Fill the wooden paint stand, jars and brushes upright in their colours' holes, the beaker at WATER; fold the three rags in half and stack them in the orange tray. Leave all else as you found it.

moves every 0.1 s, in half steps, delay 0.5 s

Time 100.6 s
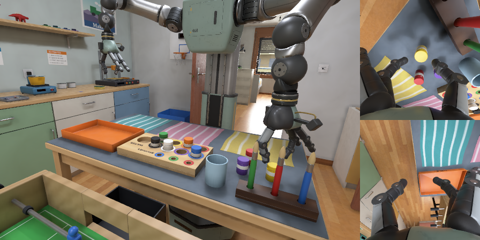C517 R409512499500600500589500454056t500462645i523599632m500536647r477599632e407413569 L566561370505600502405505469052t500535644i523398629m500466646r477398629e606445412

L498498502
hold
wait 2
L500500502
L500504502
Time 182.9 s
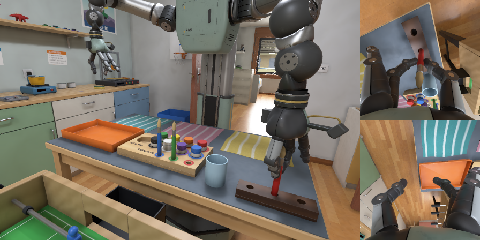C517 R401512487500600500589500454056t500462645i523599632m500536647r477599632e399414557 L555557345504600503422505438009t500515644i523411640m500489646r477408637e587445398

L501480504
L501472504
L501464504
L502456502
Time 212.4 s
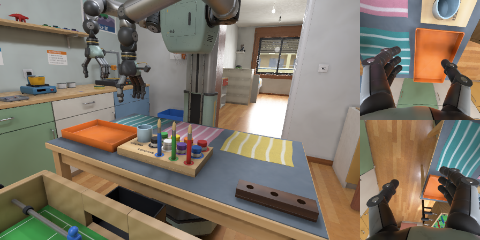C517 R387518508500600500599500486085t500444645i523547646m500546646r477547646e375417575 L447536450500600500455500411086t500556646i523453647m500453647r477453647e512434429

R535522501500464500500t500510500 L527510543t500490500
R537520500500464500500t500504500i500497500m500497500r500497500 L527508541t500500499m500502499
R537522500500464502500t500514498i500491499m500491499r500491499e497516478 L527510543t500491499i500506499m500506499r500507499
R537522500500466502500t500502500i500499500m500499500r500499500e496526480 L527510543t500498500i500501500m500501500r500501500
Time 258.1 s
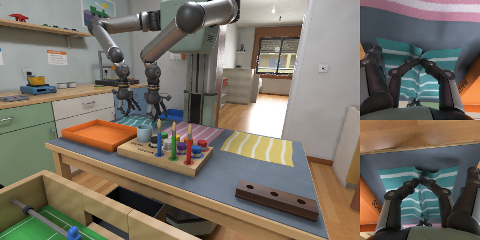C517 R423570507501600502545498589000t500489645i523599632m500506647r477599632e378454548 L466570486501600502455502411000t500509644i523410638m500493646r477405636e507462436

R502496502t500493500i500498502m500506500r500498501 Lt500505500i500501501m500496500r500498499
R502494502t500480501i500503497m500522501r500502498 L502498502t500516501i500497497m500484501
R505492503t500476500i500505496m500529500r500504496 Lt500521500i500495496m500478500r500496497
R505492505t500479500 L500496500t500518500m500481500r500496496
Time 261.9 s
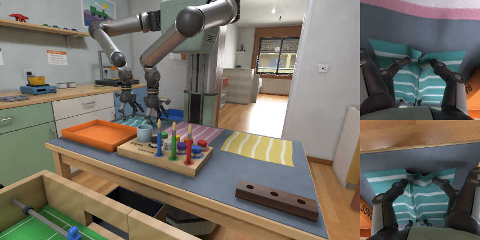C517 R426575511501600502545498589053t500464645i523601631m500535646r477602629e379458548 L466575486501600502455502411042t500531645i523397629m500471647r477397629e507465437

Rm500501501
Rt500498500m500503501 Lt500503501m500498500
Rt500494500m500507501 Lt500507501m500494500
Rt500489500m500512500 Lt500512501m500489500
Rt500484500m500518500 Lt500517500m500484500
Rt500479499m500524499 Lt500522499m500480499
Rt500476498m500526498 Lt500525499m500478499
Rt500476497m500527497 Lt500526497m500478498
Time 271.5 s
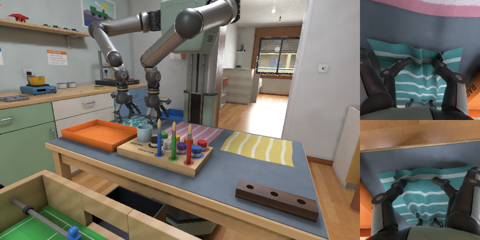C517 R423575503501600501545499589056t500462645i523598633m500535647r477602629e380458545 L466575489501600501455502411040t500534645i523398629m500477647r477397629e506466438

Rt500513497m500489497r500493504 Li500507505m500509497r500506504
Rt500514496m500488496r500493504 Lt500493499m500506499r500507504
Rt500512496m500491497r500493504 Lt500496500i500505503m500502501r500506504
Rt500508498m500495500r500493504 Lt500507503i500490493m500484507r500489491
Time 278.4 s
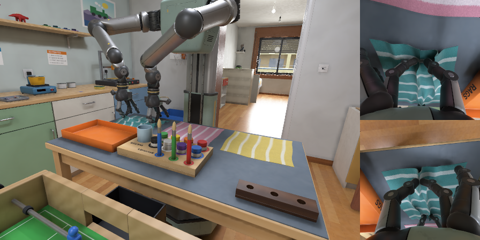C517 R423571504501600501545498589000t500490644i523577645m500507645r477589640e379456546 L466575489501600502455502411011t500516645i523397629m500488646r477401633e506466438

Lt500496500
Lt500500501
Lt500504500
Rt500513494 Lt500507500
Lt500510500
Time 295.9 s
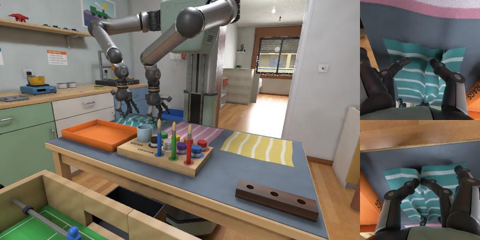C517 R423571504501600501545498589000t500491643i523577645m500507645r477589640e379456546 L468572492504600507455508411040t500530645i523397629m500472647r477400631e507465437

L502504500498500500500
L502504502
hold
hold
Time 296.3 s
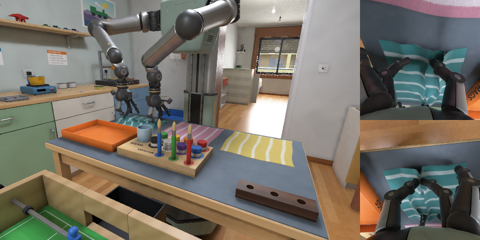C517 R423571504501600501545498589000t500491643i523577645m500507645r477589640e379456546 L468575492502600503455504411040t500530645i523397629m500472647r477400631e506467438

hold
L503504504
L506504507
L506504511
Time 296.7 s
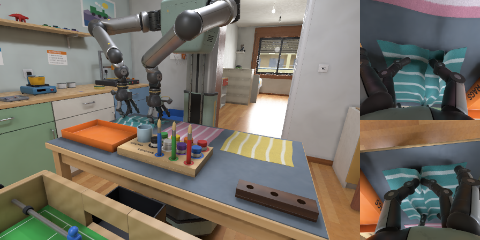C517 R423571504501600501545498589000t500491643i523577645m500507645r477589640e379456546 L467575492501600502455502411040t500529645i523397629m500472646r477400631e506467439

L509504512
L509504514
L510504516m500498501
L510504518t500495499i500501501m500504499r500498498
L512504518t500490498i500504504m500511497r500501500
L512504516t500484496i500506505m500518494r500504503
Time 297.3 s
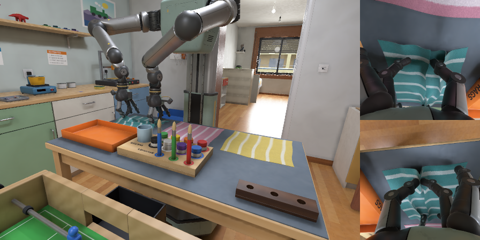C517 R423571504501600501545498589000t500491643i523577645m500507645r477589640e379456546 L468575492501600501455502411041t500532645i523397629m500473646r477400631e505468439

L511504514t500486497i500506505m500514496r500505504
L509502514t500491499i500506505m500505500r500505503
L509500512t500506502i500495495m500483505r500490492
L508500511t500509503
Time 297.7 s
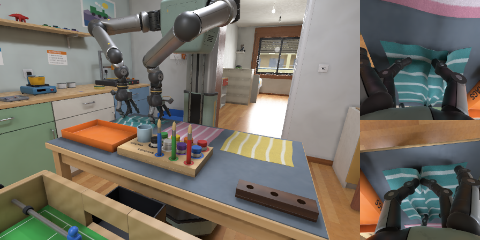C517 R423571504501600501545498589000t500491643i523577645m500507645r477589640e379456546 L469575494501600501455501411040t500534645i523398629m500476646r477400632e505468440

L508502509t500509502i500496496m500484503r500489491
L505502505500500500500t500508502i500498498r500494495
Lm500494501
Li500495495m500495501
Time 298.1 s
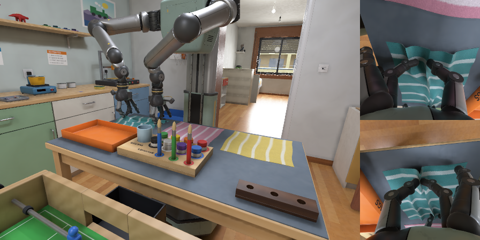C517 R423571504501600501545498589000t500491643i523577645m500507645r477589640e379456546 L470575497501600502455502411016t500523643i523404635m500489643r477410639e505469440

Lt500506501
Lm500495501
hold
hold
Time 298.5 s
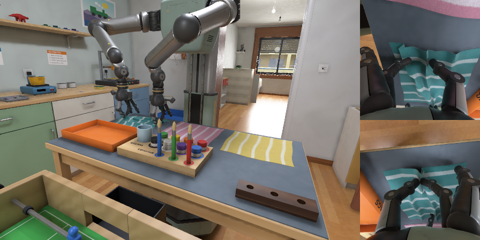C517 R423571504501600501545499589000t500491643i523577645m500507645r477589640e379456546 L471575499501600502455502411038t500529645i523403634m500474646r477399630e504470441

L504500499
L504496499
L502492500
L502488500t500500501
L502488500t500497500m500502500
L502490502t500496499
Lm500503500
hold
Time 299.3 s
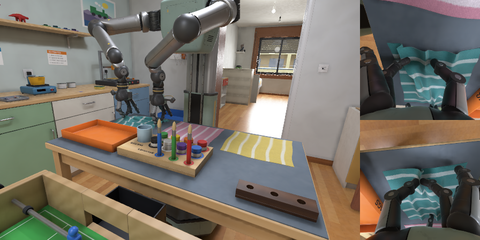C517 R423571504501600501545498589000t500491643i523577645m500507645r477589640e379456546 L471575499501600502455502411045t500533645i523402633m500470647r477397629e504469441

hold
Lt500499500
hold
hold
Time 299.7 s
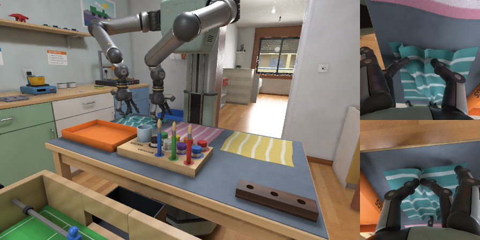C517 R423571504501600501545498589000t500491643i523577645m500507645r477589640e379456546 L471573498501600502455502411045t500532646i523402633m500470647r477397629e504468440

L504500499
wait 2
L502500502
hold
Lt500499500m500502499
L502498500t500496500m500506499
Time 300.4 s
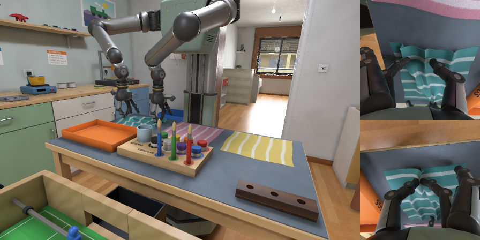C517 R423571504501600501545498589000t500491643i523577645m500507645r477589640e379456546 L471573498501600502455502411041t500530645i523402633m500472647r477397629e504468440

L500498498t500495500m500506500
L499496494498500502500t500495500
L496496493496500503500t500499500m500502500
L496496493496500503500t500494498i500496497m500509497r500502501
L496496491496500501500t500498500i500495496m500501500r500501500
L496496491494500501500t500495499i500497497m500507498r500501501
L494496491t500501501i500498498m500497501r500498499
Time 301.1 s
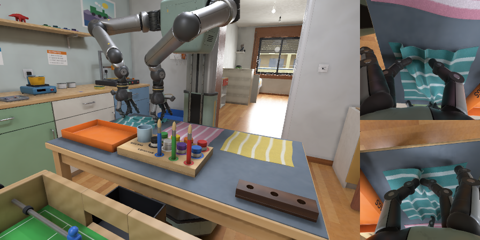C517 R423571504501600501545498589000t500491643i523577645m500507645r477589640e379456546 L471573498501600502455502411034t500527645i523402633m500476646r477397629e504468440

L497496495496500503500t500501501i500498498
L499496496i500496496
hold
hold
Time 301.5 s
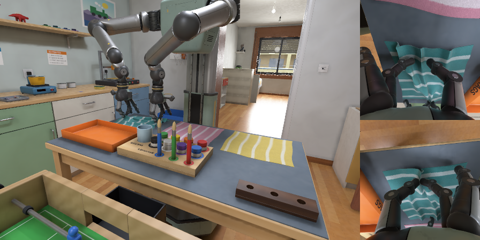C517 R423571504501600501545498589000t500491643i523577645m500507645r477589640e379456546 L470572496500600500455500411023t500523644i523400631m500482645r477399630e504467440

hold
L502500500
L502502500
L502506500
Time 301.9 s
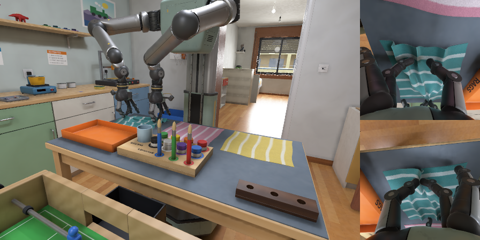C517 R423571504501600501545498589000t500491643i523577645m500507645r477589640e379456546 L468572495499600497455497411026t500523645i523400632m500480646r477398629e503467440

L502510502
L502510502
L502508500
L502506500
L504504501
L504502501e496496501
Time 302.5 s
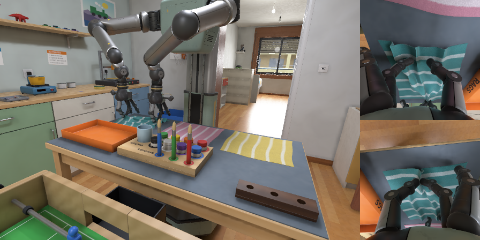C517 R423571504501600501545498589000t500491643i523577645m500507645r477589640e379456546 L468572495498600497455497411027t500523645i523400632m500479646r477398630e503467440

hold
L502500500
hold
Lm500499501
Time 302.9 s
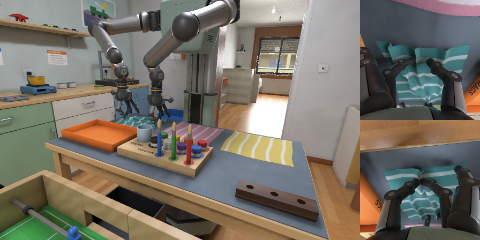C517 R423571504501600501545498589000t500491643i523577645m500507645r477589640e379456546 L468574495498600497455497411027t500523645i523400632m500479646r477398630e503468441

hold
hold
hold
L502500498
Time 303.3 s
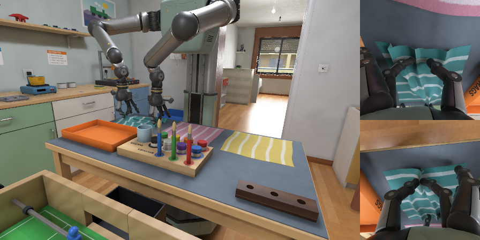C517 R423571504501600501545498589000t500491643i523577645m500507645r477589640e379456546 L468575495498600497455497411026t500523645i523400632m500479646r477398630e503468441

L499500494
L498500492
L498502490
L498502490
L496502489m500503500
L496502489m500505500
L495502487m500507499
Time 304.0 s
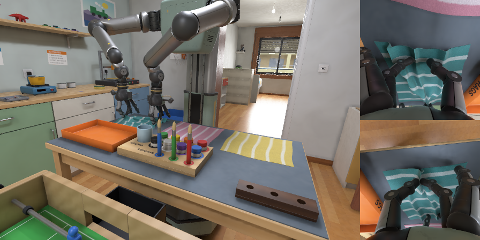C517 R423571504501600501545498589000t500491643i523577645m500507645r477589640e379456546 L468575494499600497455497411028t500523645i523400632m500477647r477398630e503468441

L498504488m500508499
L500504490m500507499
L498502488m500507499
L498502488
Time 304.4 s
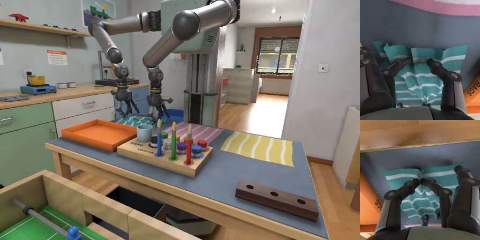C517 R423571504501600501545499589000t500491643i523577645m500507645r477589640e379456546 L467575493499600498455497411032t500523645i523400632m500474648r477398630e503467440

L498502488
L498502488
L498502490
L498502490
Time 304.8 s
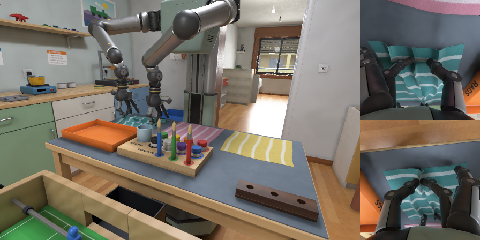C517 R423571504501600501545498589000t500491643i523577645m500507645r477589640e379456546 L466575491499600498455497411029t500523645i523400632m500477647r477398630e504467440

L498502490
L498502492m500504499
Lt500501500
L502500498m500501499
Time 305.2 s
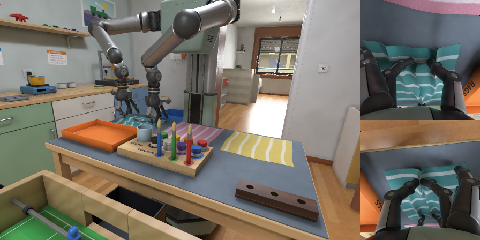C517 R423571504501600501545498589000t500491643i523577645m500507645r477589640e379456546 L465575489499600497455497411026t500523645i523400632m500480647r477398630e504466439

hold
Lt500502501m500498501
Lt500502501m500496501
hold
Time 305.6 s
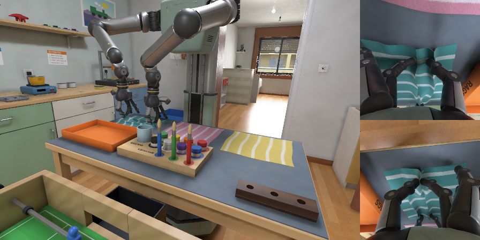C517 R423571504501600501545498589000t500491643i523577645m500507645r477589640e379456546 L464575488498600497455497411022t500521645i523400632m500482646r477398630e505466439

Lm500496501
Lm500496501
Lt500502500m500494501
L502498502504500499500t500503500m500494501
L502498502509500496500m500494501
L502498500513500493500t500501500m500495501
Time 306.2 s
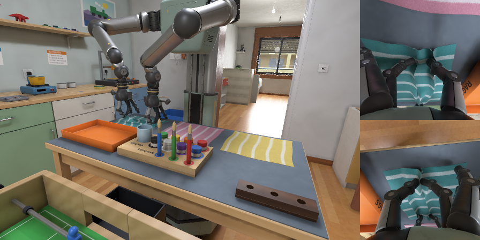C517 R423571504501600501545498589000t500491643i523577645m500507645r477589640e379456546 L464575487498600497455496411024t500523645i523400632m500481646r477398630e505466439

L502496498515500493500m500499500
L502496498515500493500m500502500
L504496499515500493500
L504498501511500496500
L502500502507500496500
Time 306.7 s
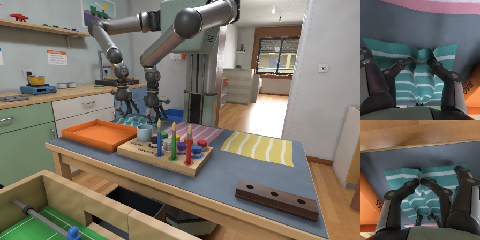C517 R423571504501600501545498589000t500491643i523577645m500507645r477589640e379456546 L464575488500600500455500411031t500525645i523400632m500476647r477398630e506466438

L503502504
L505504503
Lt500499500
hold
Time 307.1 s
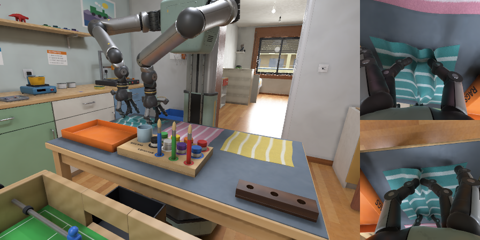C517 R423571504501600501545498589000t500491643i523577645m500507645r477589640e379456546 L464574487506599511455512411032t500525645i523400632m500476647r477398630e508466436

hold
L505504505
L506504507
L508504509
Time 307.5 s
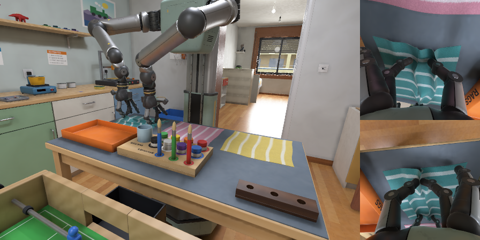C517 R423571504501600501545498589000t500491643i523577645m500507645r477589640e379456546 L464574487507599514455515412031t500525645i523400632m500477647r477398630e508466436

L509504512t500498499
L509504514
L509504514
L509504512
L509502512t500496500
L511502514
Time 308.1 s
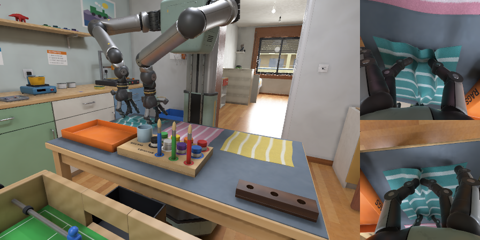C517 R423571504501600501545498589000t500491643i523577645m500507645r477589640e379456546 L465574488507599513455515412032t500526645i523400632m500477647r477398630e508466436

L509502512t500496500
L509504512t500495500
L509504512
L509502512
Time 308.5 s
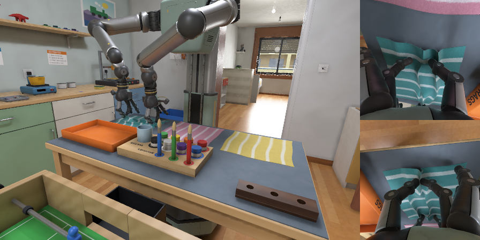C517 R423571504501600501545498589000t500491643i523577645m500507645r477589640e379456546 L466574490507599513456515412032t500526645i523400632m500477647r477398630e508466436

L511504512
L509504512
L511504512t500497499
L508504511
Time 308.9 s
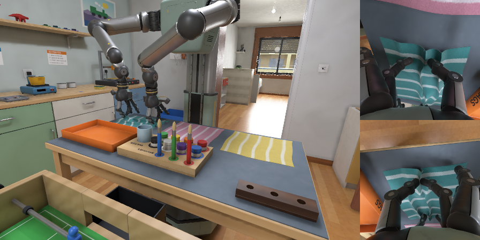C517 R423571504501600501545498589000t500491643i523577645m500507645r477589640e379456546 L466574491507599513455515412031t500525645i523400632m500477647r477398630e508467437

L508504509
hold
hold
L505502503500500500500t500499500i500497497m500503500
